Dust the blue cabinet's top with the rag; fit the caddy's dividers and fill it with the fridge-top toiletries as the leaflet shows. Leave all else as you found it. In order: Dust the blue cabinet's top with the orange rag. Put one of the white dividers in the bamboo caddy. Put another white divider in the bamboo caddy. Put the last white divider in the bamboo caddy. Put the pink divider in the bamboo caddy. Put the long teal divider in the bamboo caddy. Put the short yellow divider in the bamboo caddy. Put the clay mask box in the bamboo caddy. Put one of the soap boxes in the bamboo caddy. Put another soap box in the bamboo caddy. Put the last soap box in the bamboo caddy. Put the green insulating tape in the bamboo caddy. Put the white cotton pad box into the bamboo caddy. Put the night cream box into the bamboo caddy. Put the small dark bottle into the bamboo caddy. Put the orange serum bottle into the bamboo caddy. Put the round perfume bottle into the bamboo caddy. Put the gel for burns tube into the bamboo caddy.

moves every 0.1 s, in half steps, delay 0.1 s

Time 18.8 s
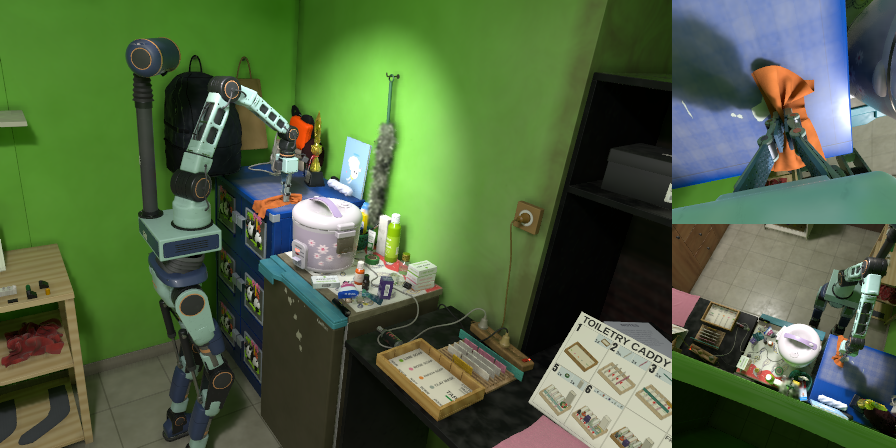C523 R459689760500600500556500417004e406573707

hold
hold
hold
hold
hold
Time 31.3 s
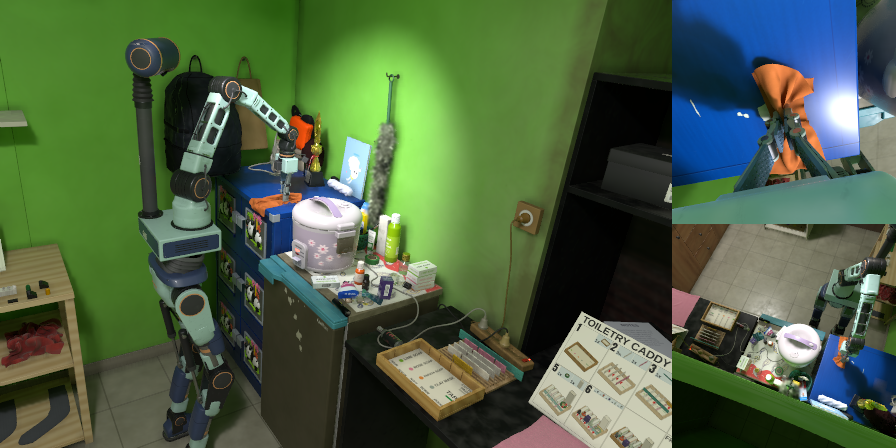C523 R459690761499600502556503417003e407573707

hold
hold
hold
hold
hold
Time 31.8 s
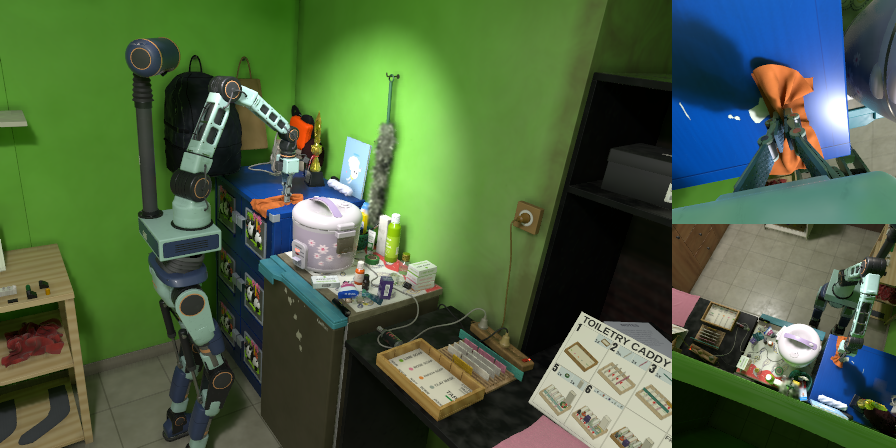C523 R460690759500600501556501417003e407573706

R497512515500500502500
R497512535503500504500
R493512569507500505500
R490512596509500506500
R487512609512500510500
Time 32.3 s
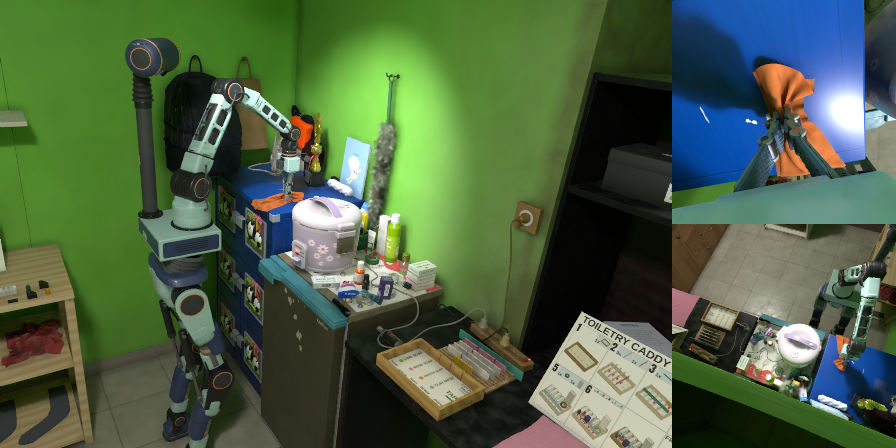C523 R460690769498600504556505417003e409575710

R486512615516500511500
R487512613519500513500
R488512614521500514500
R488512614521498514500
R490512614521500514500e529550543
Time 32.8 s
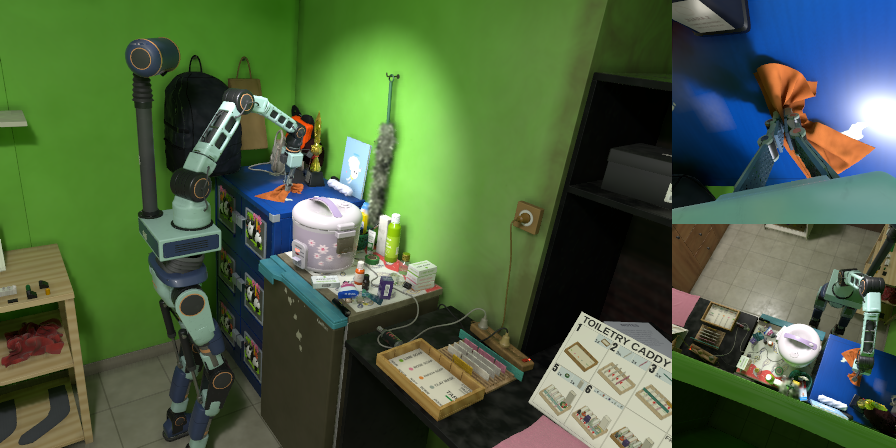C523 R457689799487597518555522419003e416585721

R492512614521500514500
R488514614521500512500
R481514612521500514500
R471514612521500514500
R462514605516500511500
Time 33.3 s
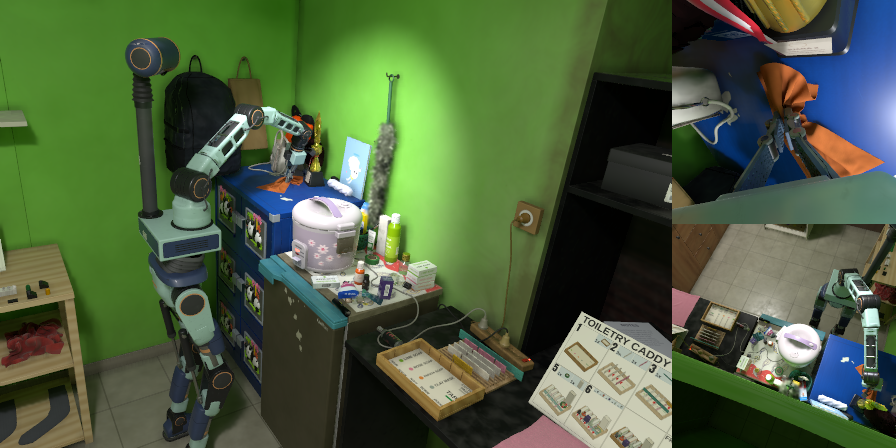C523 R455689828476590535551543426003e424601733

R454514597511502506500
R461514571507502503500
R471514549
R485514525
R495514507
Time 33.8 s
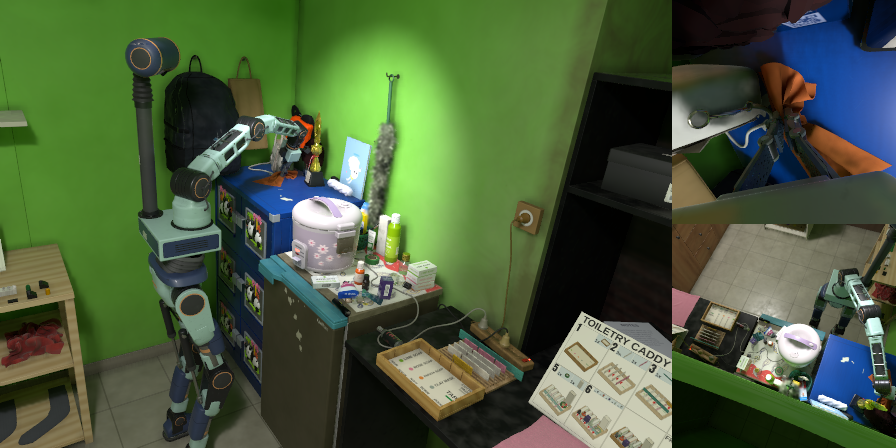C523 R446689847472587542549550429003e424614742

R506514491
R511514482
R498514488
R475514497
R445514480
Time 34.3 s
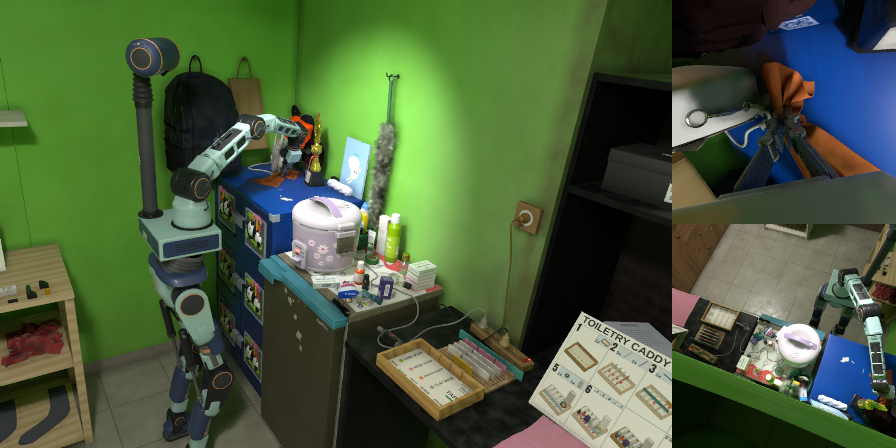C523 R447689845472586543549551429003e425612740

R431514450
R460514420494498499500
R499514402489498498500
R524514393487500496500
R527514391482500493500
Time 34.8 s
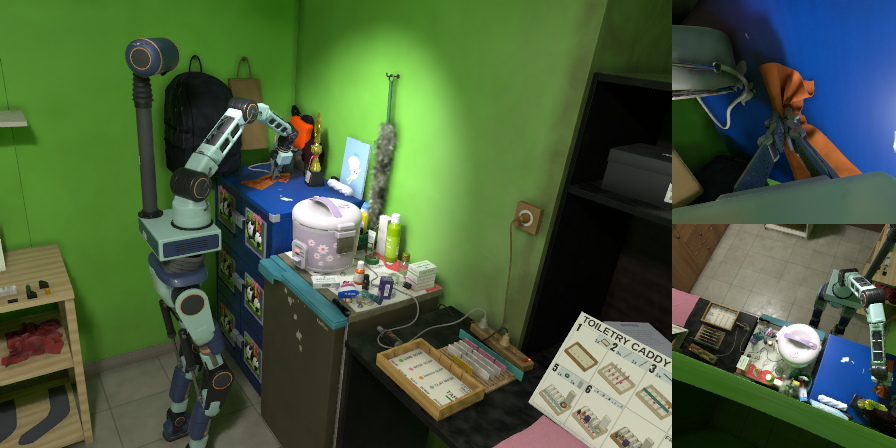C523 R439689828474588541549548428003e419595730

R528514395479498488500
R531514396477498486500
R530514394475500487500
R530514394475500487500
R530514394475500487500e473478479
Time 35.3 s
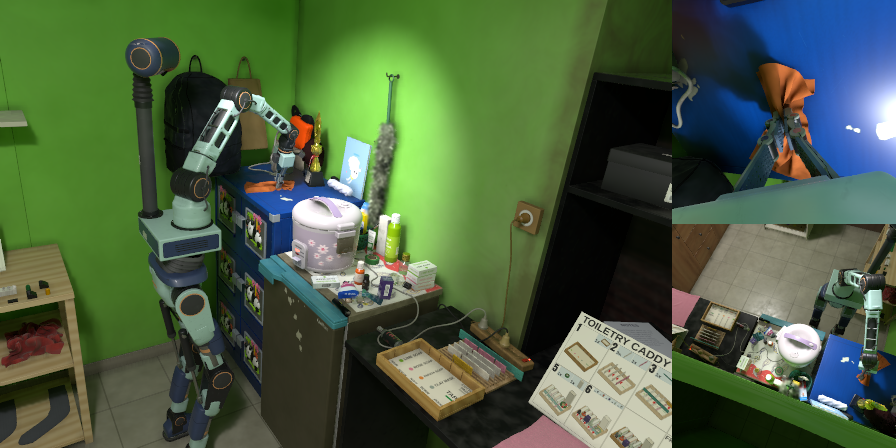C523 R447689801484595525554530421003e414583719

R532514392477500486500e476480480
R532514394477500488500
R534514393479500488500
R533514398482500489500
R528514403484500491500
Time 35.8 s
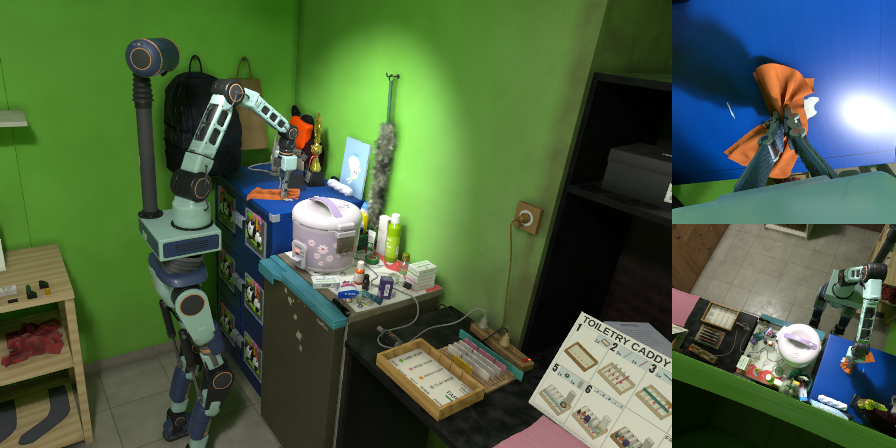C523 R456690773496600508556509418003e408576711

R522514426487500494500
R515514450489500496500
R507514474
hold
hold
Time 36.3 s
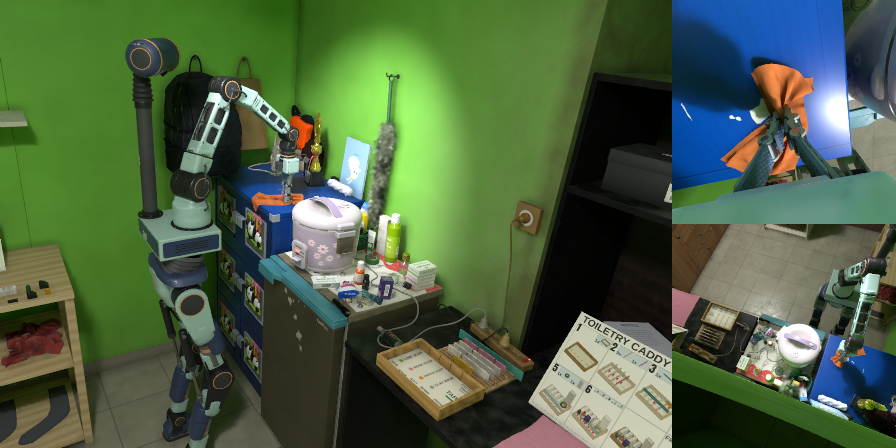C523 R460690760500600501556501417003e407573706

hold
hold
hold
hold
hold
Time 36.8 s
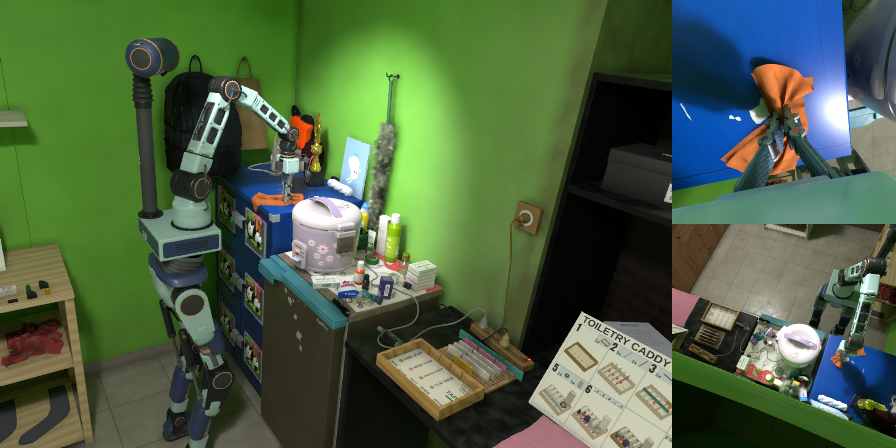C523 R460690759500600501556501417003e407573707

hold
hold
R501512496498488500500
R505510495498476500500
R509506496498460500500
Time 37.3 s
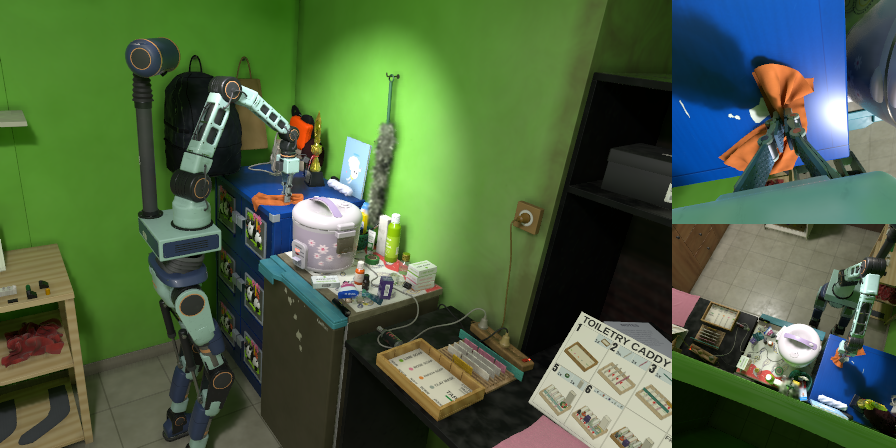C523 R460690759500600501559501419003e407573706

R514502497498448500500
R512500500500456500500
R508498498500470500510
R502498500500484498506
R500498500500494498529
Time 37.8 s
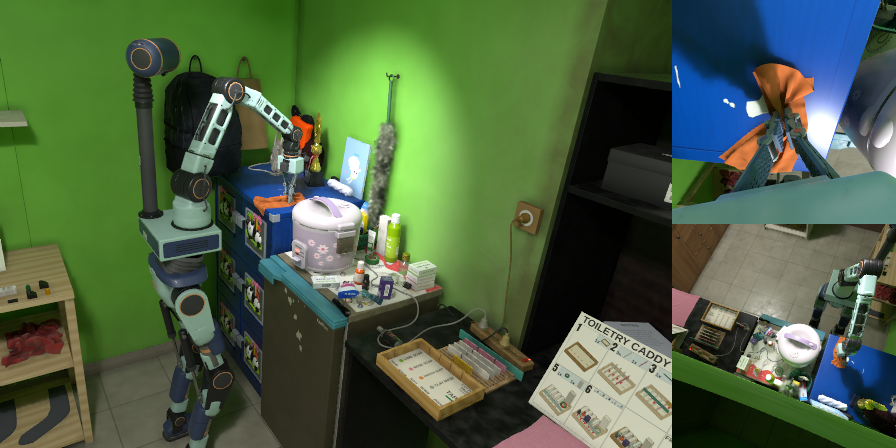C523 R463689759500600500584500446007e410574705

R498494500
R500492500500500500540
R500492500500500500539
R500486500500500500534
R500450502
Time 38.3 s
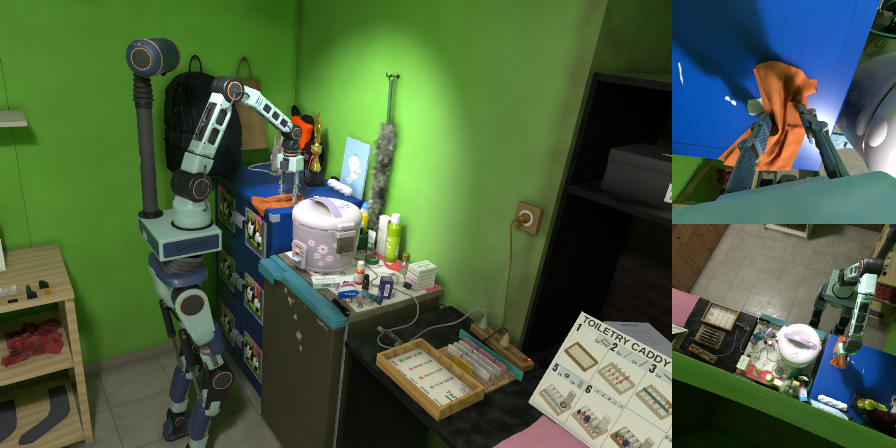C523 R463687759500600500585500447056e409573705

R502412502502504500483
R504402501510520488500
R509408504518536478460
R510414508526542475460
R512418510529544474462
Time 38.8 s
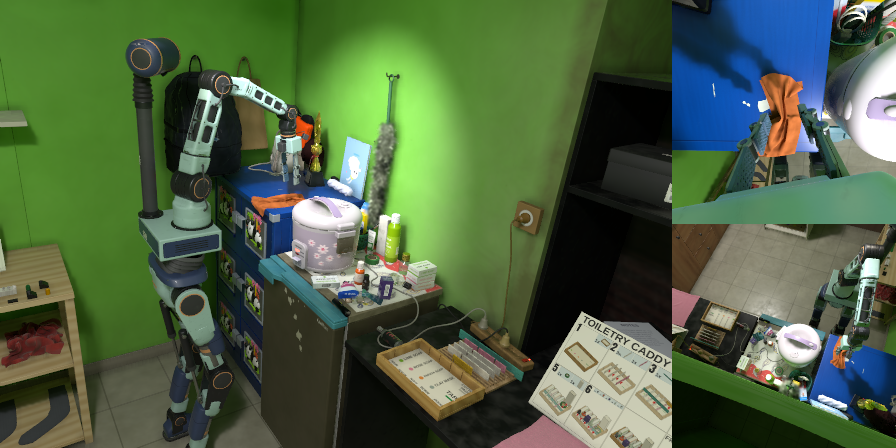C523 R465665760512599509574497433043e401567694

R509436506525536481500
R505462503514520489500
R505482503507510495500
hold
hold
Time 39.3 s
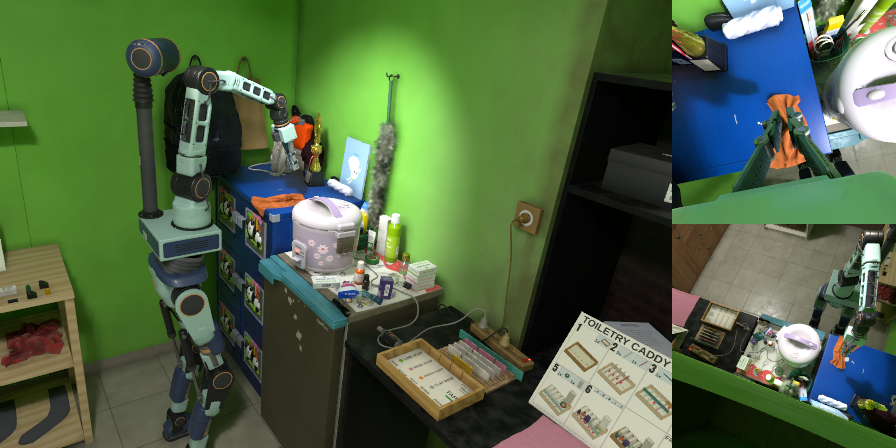C523 R466652761528594520556500417012e392564682

hold
B500499500
B500498500
B500496500
B500493500
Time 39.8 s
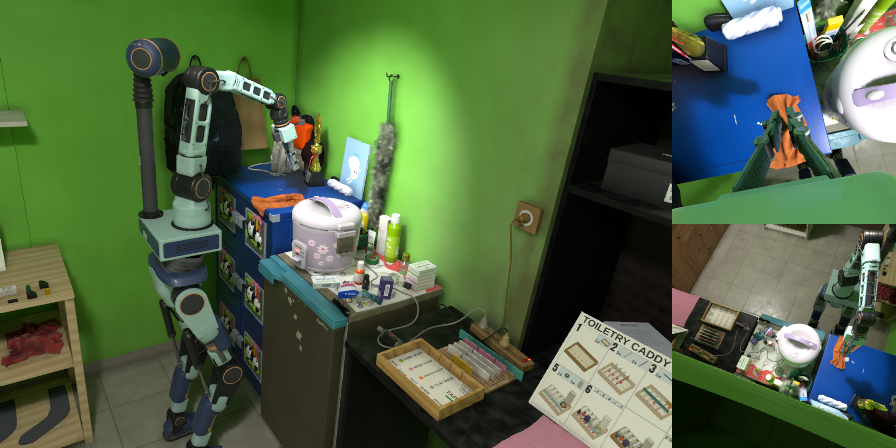C523 R467653760528594520556500417012e392564682

B500491500
B500489500
B500487500
B501485500
R500500500 B501483500
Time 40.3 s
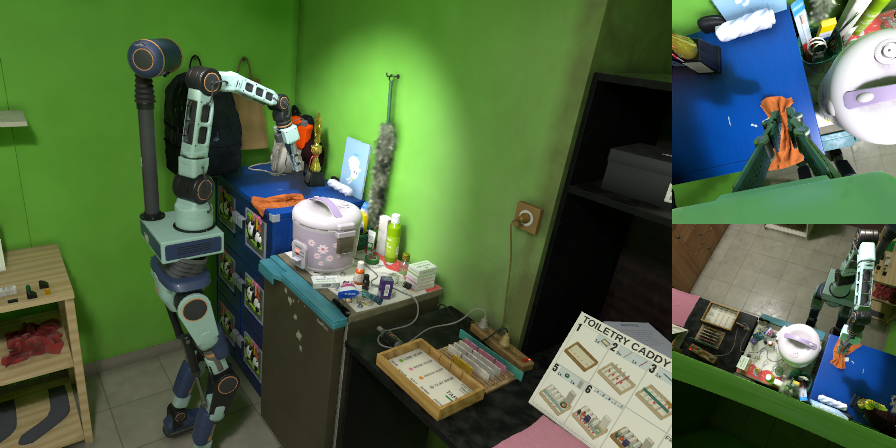C523 R470653756528594519556500417012e395564678

B501481500
B500479500
B500476500
B500475500
B501473499
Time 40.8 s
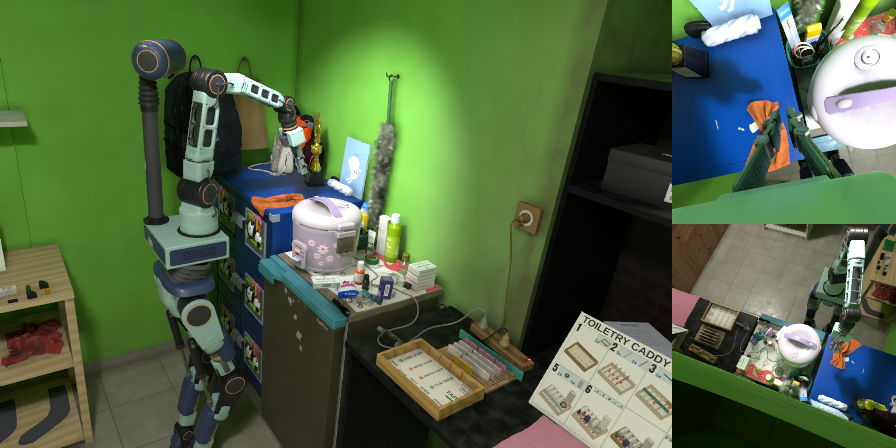C523 R477653746528594519556500417012e401564669

B501472499
B501470500
B501469500
B501467500
B501466500
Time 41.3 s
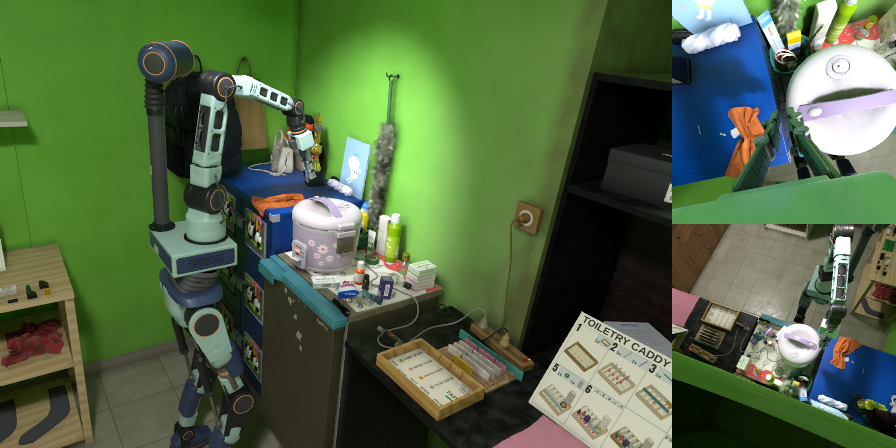C523 R486653733528594519556500417012e411564656

B501465500
B501464500
B501463500
B501462499
B501461499
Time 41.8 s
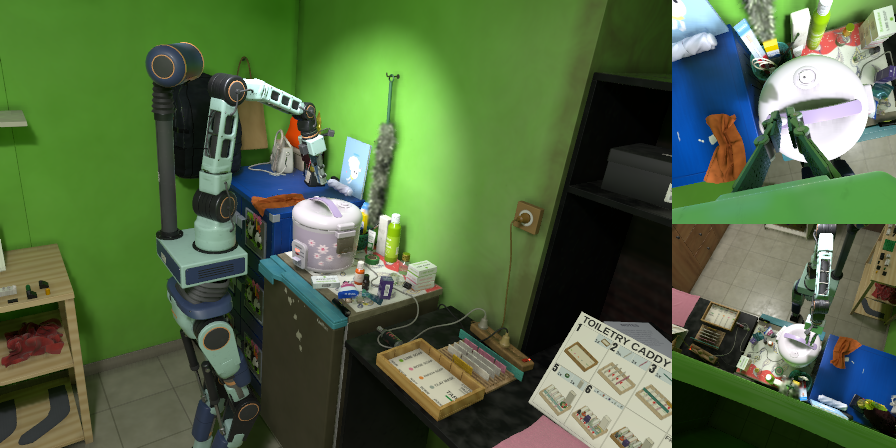C523 R498653717528594519556500417012e422564640

B501461500
B501460500
B501459500
B501460500
B501460500
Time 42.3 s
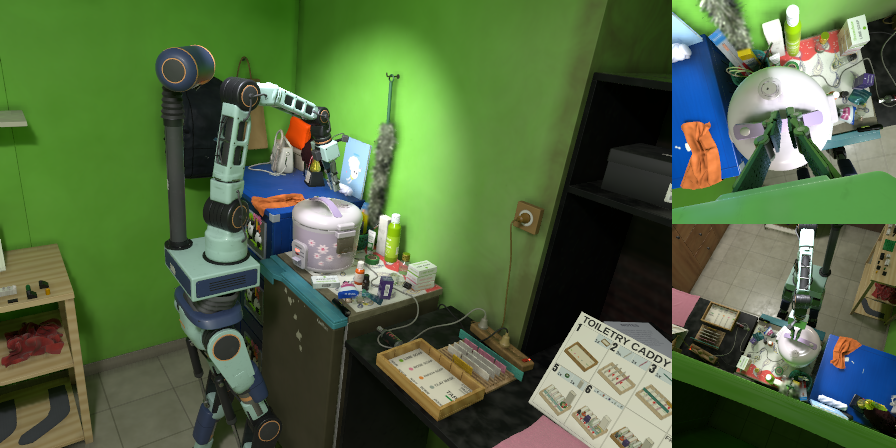C523 R511653699528594519556500417012e435564622

B501459499
B500460499
B500461500
B501461500
B502462500
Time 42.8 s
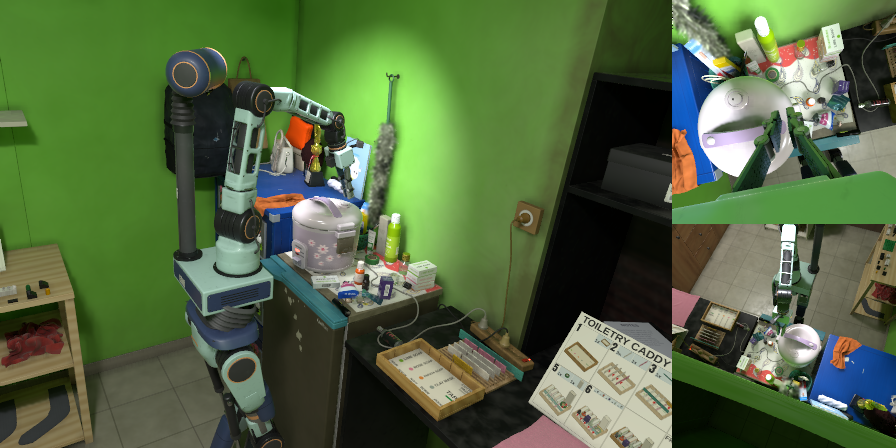C523 R523653681528594519556500417012e447564604

B501462500
B501463500
B501464500
B501465500
B501466499
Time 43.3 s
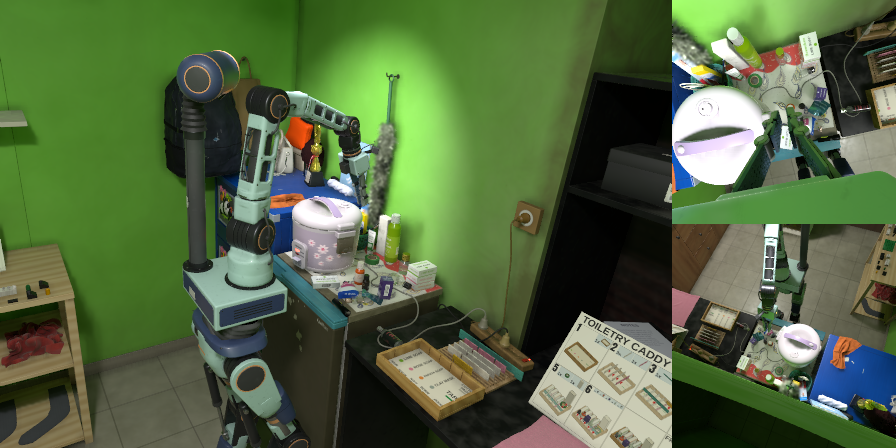C523 R535653664528594519556500417012e459564588

B501467499
B500468500
B500470500
B501472500
B501473500
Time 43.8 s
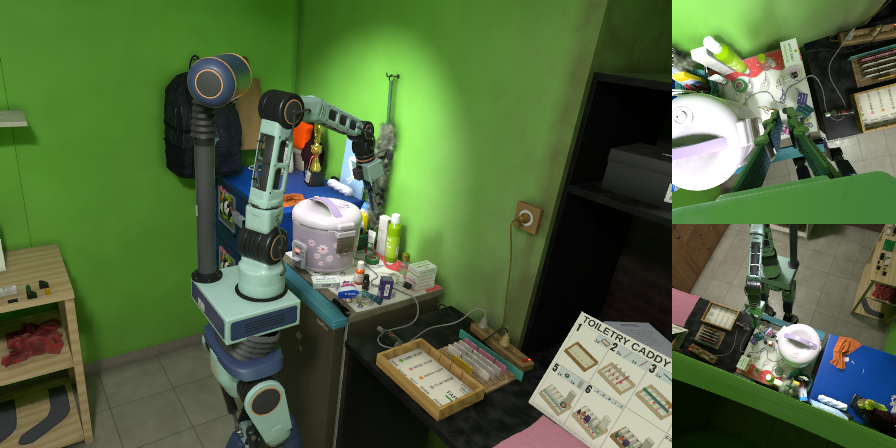C523 R546653650528594519556500417012e470564573

B501475500
B500476500
B500478500
B501480500
B501483500
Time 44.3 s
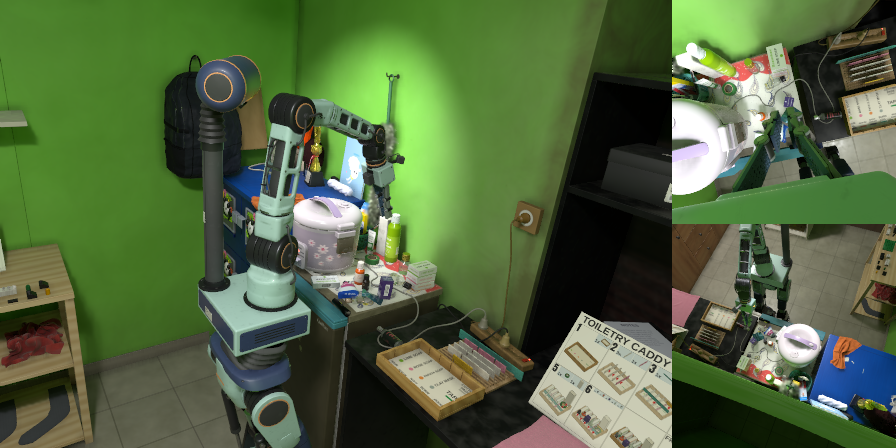C523 R553653639528594519556500417012e478564562

B500484500
B500486499
B500489499
B500491500
B500493500
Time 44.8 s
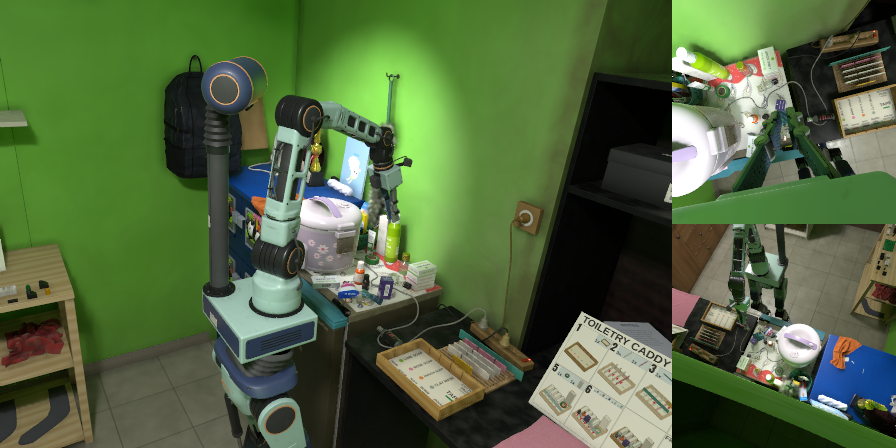C523 R558653633528594519556500417012e482564555

B501495500
hold
hold
hold
hold
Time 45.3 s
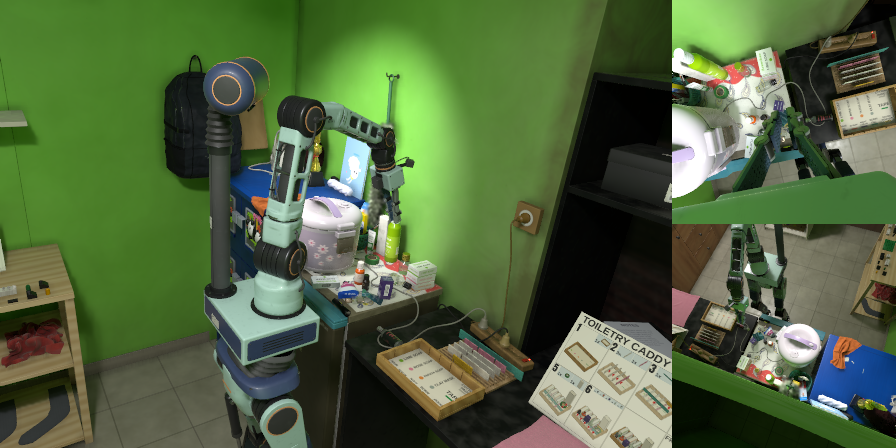C523 R559653632528594519556500417012e484564553

hold
R509510492500506502500
R519524482503514506500
R536544466504524509500
R550558452504532511500
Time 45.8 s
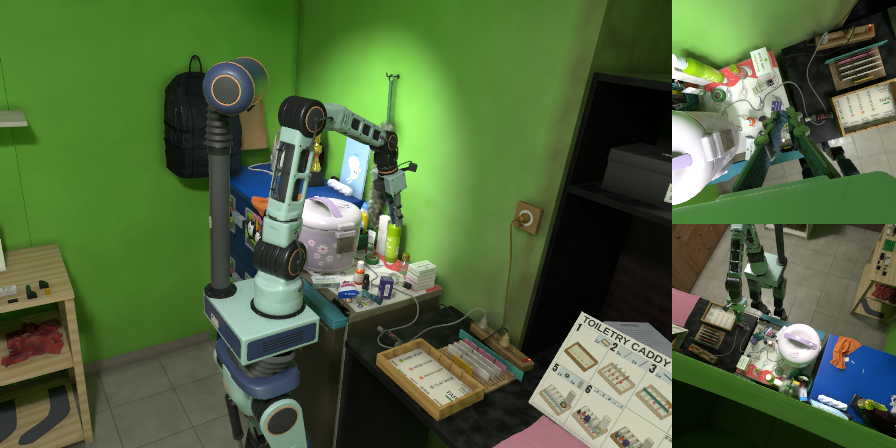C523 R562656629527594519550503413012e485564554

R554568444505536513500
R557568446505538513500
R558568444505540513500
R556568444503540514500
R558570442503540514500
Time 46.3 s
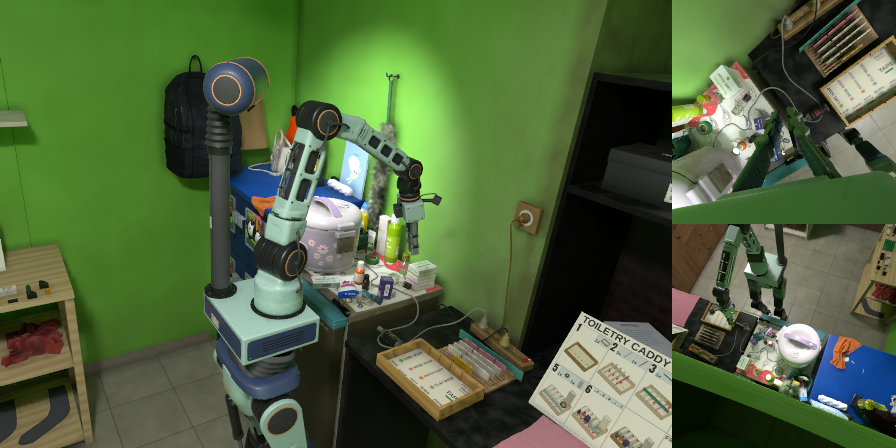C523 R577674614520597514515511402012e494567562

R558570444502540512500
R557568446502540510500
R557568446500540510500
R558568444500542510500
R558570444500542510500
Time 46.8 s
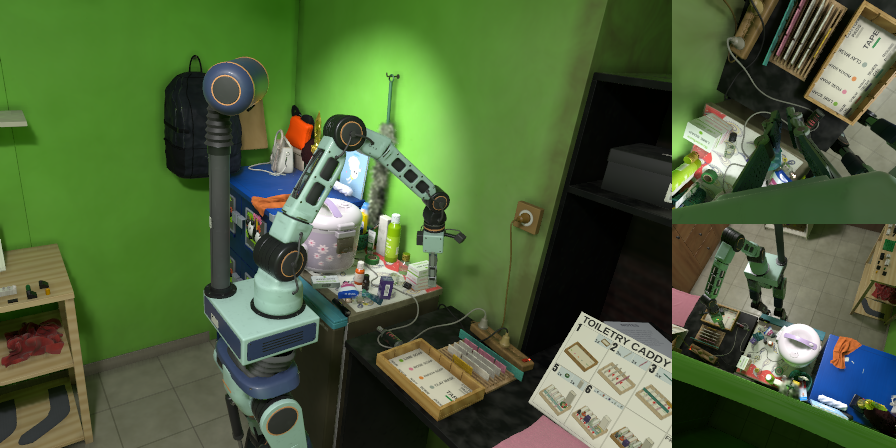C523 R593694599513599509476512404012e511575570

R558568444500540508500
R558568444500540508500
R558568444498540509500
R556570444497542507500
R557568446497540507500
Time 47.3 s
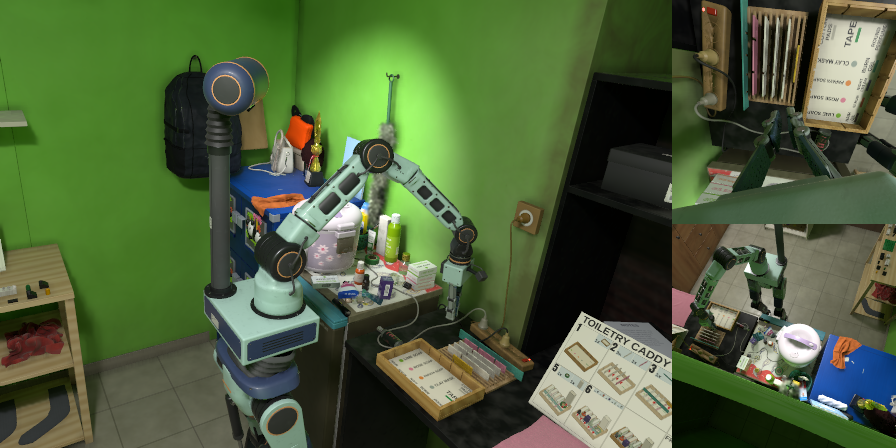C523 R609713583505600504440506420012e532590575

R556568444495540507500
R550566453497536505500
R539566462496530503500
R524552477498518500500
R510538490
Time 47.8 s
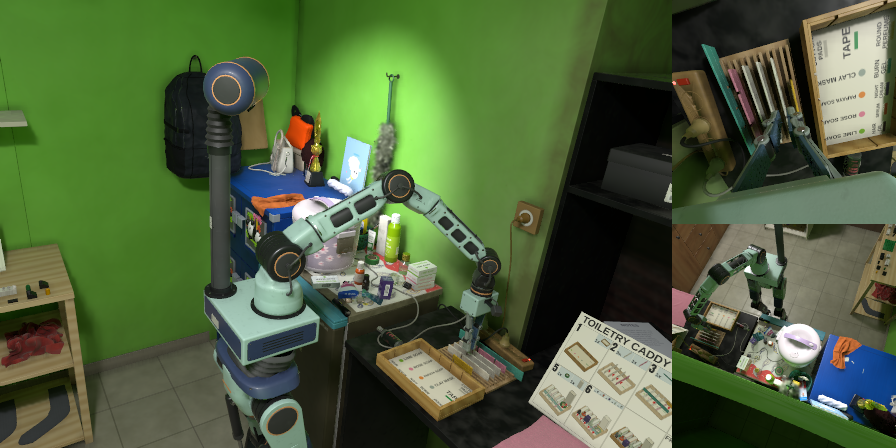C523 R621731570499600500417499444012e548610574

R502518500
hold
R500500502
hold
R500500500
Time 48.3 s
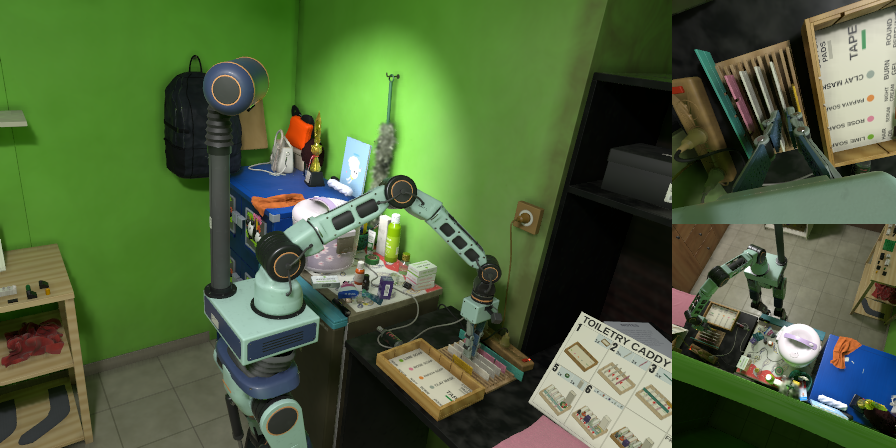C523 R622735570500600500417500445012e550614574

hold
R500504498
R499512496
R499522494500498500500
R499528494
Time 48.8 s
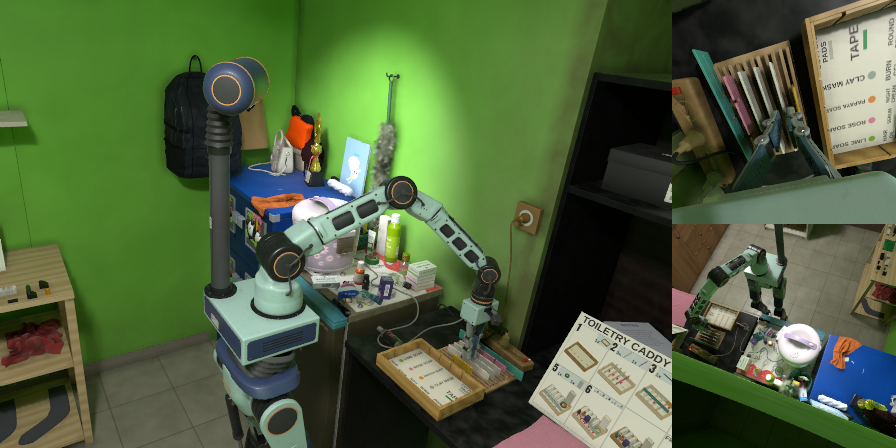C523 R622737569500600500417500445012e551615574

R500530498
R500524500
R500516500
hold
hold
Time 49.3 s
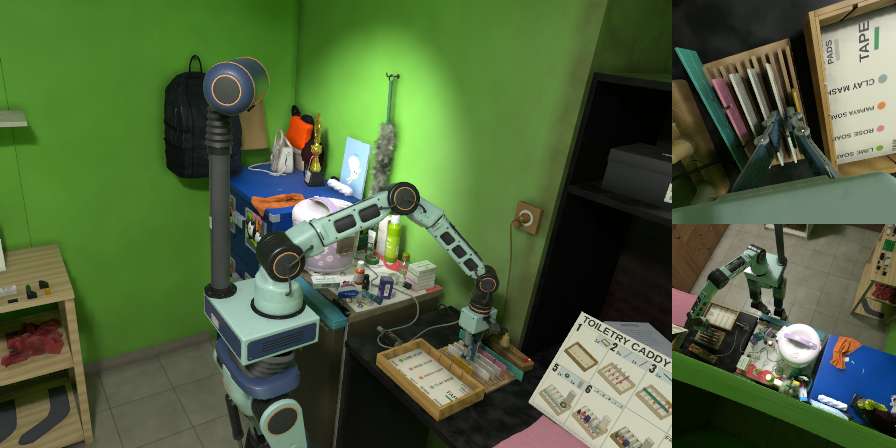C523 R622743569500600500417500444012e553618574

R500498502500500500488
hold
R500500500
hold
hold
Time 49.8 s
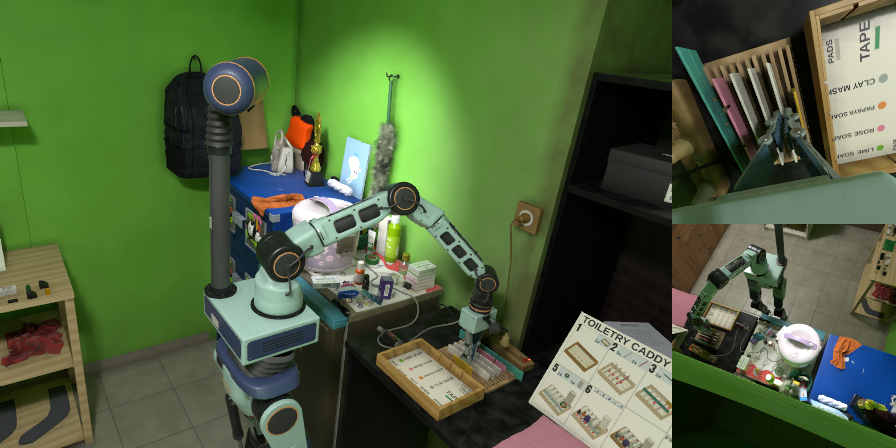C523 R622743569500600500417500444003e553618574

hold
R500486500
R500468500
R498440500
R494426499500496500500
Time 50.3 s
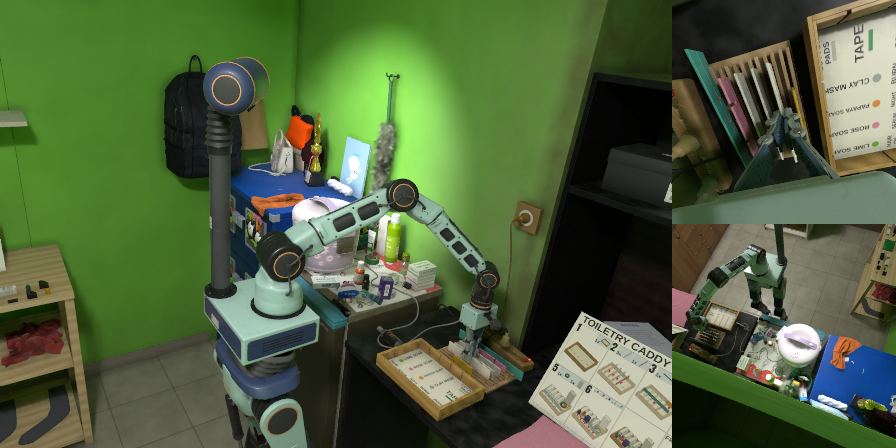C523 R622738569500600500417500444003e552616574

R475444499500476500500
R453476497498452502500
R442496497498442502500
R441500499500440502500
R436500498500436502500
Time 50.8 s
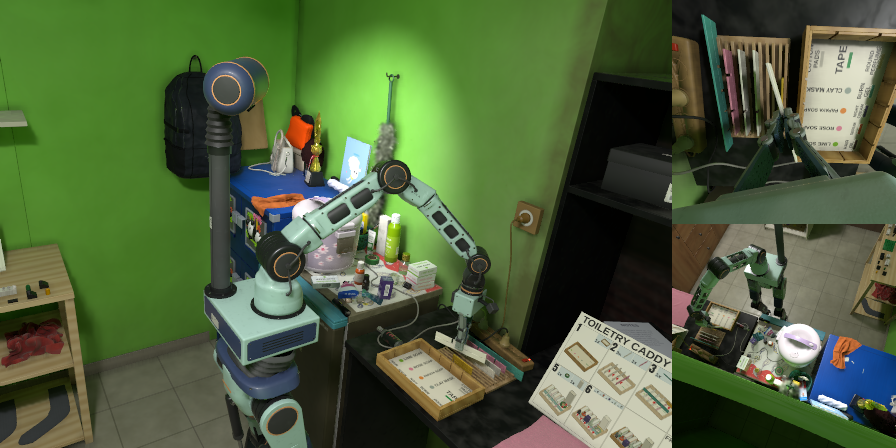C523 R612728568500600500442500419003e545603572

R436500498500436502500
R438500498500438502500
R438500498500438502500
R438500498500438500500
R438500498500438500500
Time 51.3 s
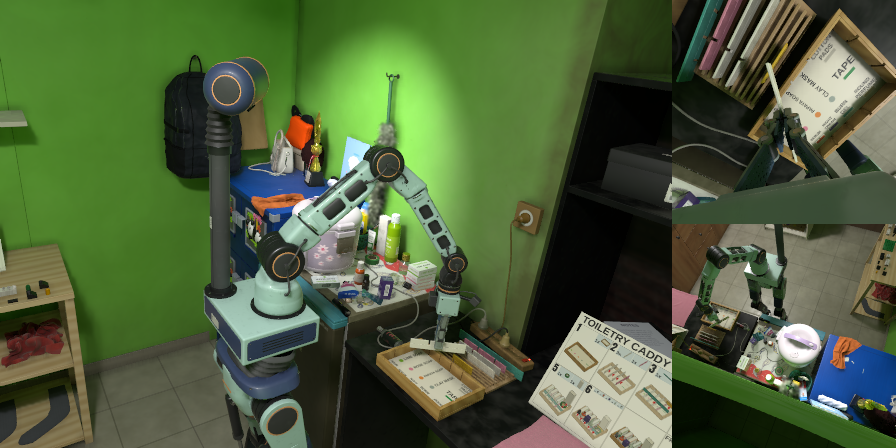C523 R594728568500600500498500400003e538592566

R438498498498438502500
R438500498498438502500
R447506498500448502500
R455512499500456502500
R476518501500474502500
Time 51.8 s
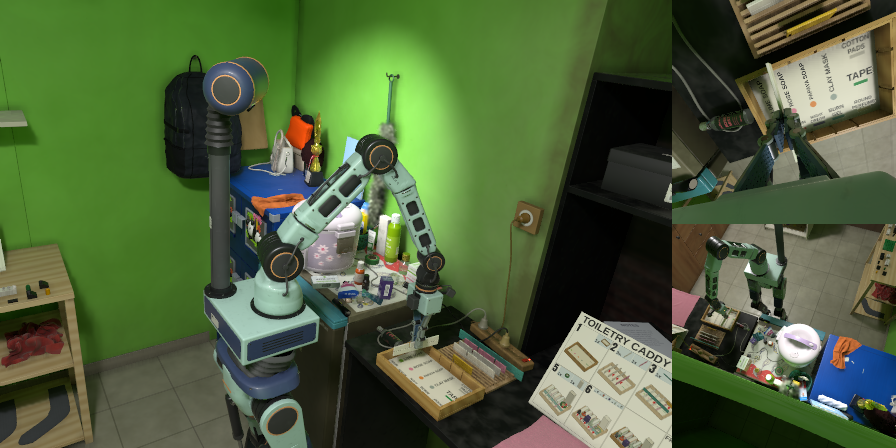C523 R579729568500600500550500413003e532585560

R492524502
R500518500
hold
hold
R500500502500502498500
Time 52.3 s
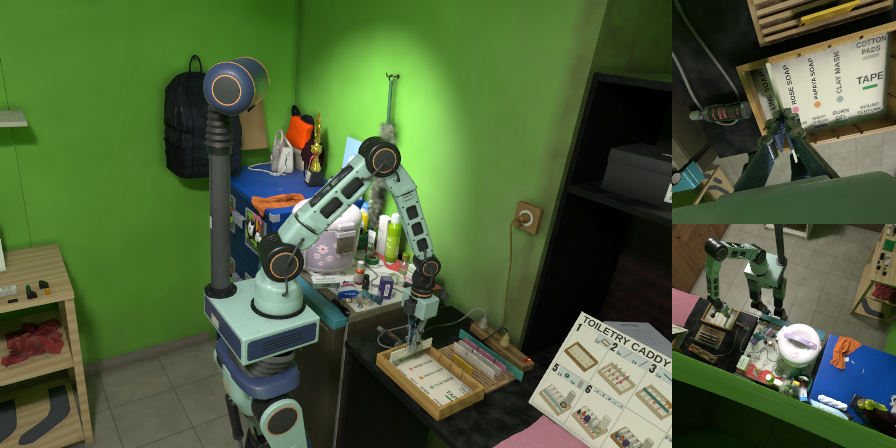C523 R577733568499600500557500418003e534586559

R503502504
R502500502500502500500
R500502500
R500506500
R500510500
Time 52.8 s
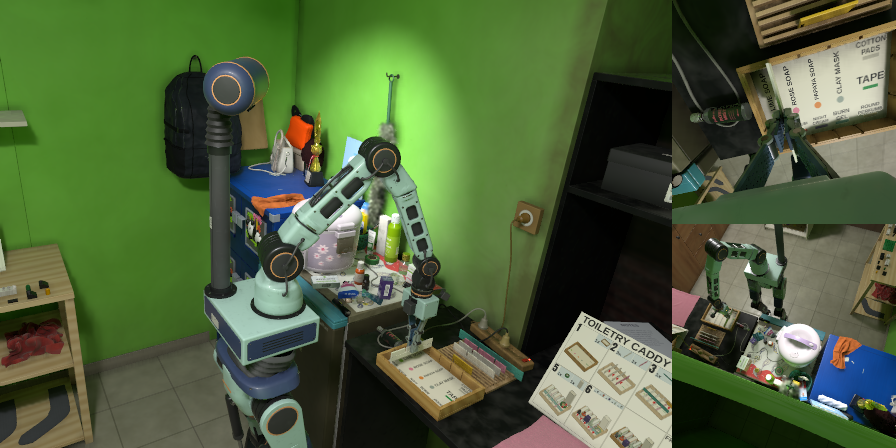C523 R577733568500600500556500417003e534586560

R500512500
R500512500
R500508500
hold
hold
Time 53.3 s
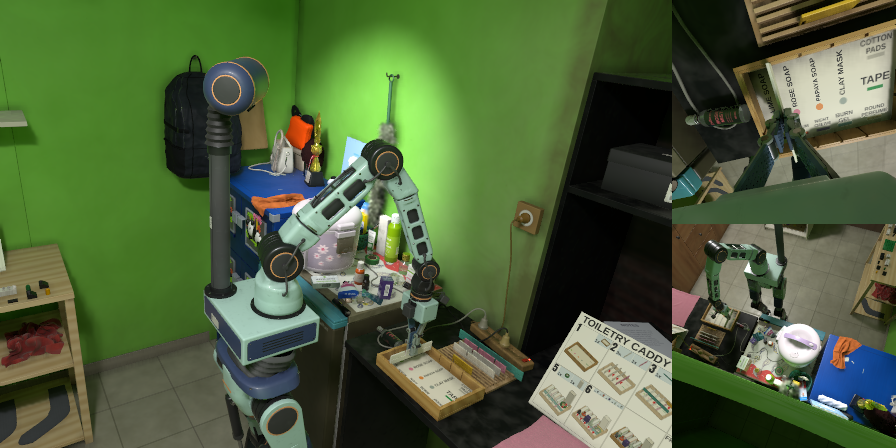C523 R577736568500600500556500417003e536588560

hold
R500508500
R500516500
R500522500
R500522500
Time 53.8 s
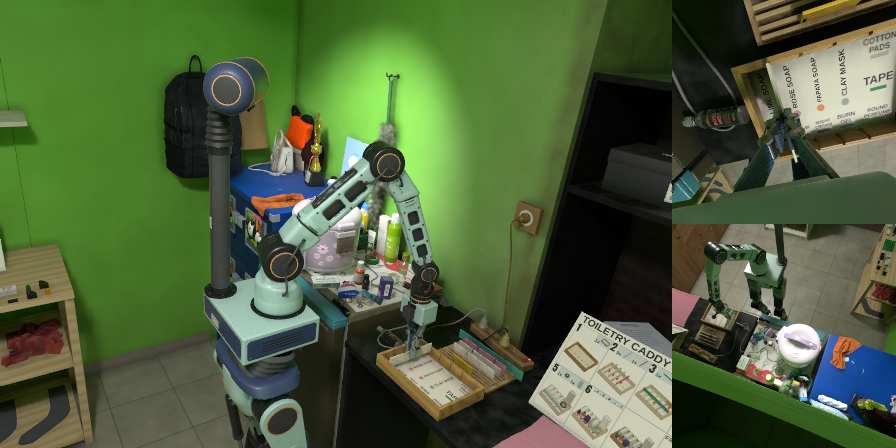C523 R577738568500600500556500417003e537589560

R500522500
R500518500
R500510500
hold
hold
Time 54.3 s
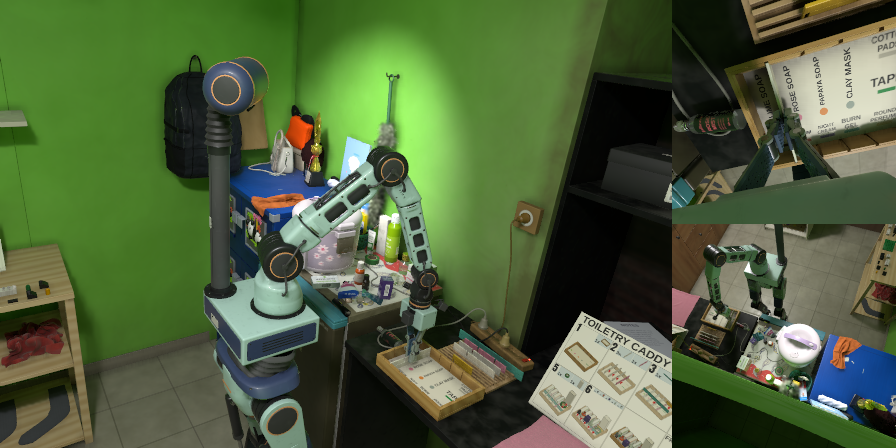C523 R577742568500600500555500417003e540592561

R500504500500500500510
R500502500
R500502500500500500506
hold
R498498500
